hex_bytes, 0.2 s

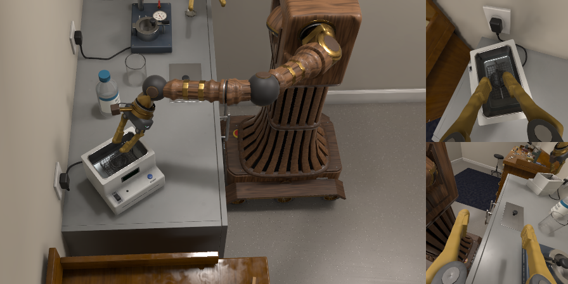R 32 1441 1525, 18 44 -88, -98 3 -19, 100. L -216 1443 940, -49 79 -38, -62 0 79, 24. Camera 1615, 3 83 55, 100 -4 0

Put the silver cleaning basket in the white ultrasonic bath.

80080080080080080000087380266180B8047EC5C2
